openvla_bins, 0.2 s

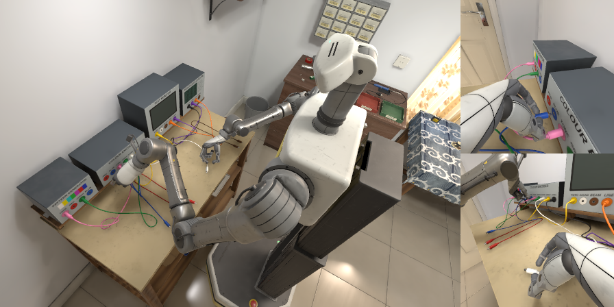R -101 48 1205, -7 98 19, -99 -5 -10, 7, tips 17 34 123, 18 67 124, 7 47 80, -11 43 71. L -455 94 986, -53 20 82, 46 -75 48, 0, tips 18 -39 122, 19 -62 124, 7 -49 69, -11 -46 61. Base. Camera 1744, 13 -64 -76

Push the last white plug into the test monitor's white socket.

128 128 128 128 128 128 16 128 128 128 128 128 128 128 128 128 128 128 128 128 128 128 128 128 128 1 128 128 128 128 128 128 128 128 128 128 128 128 128 128 128
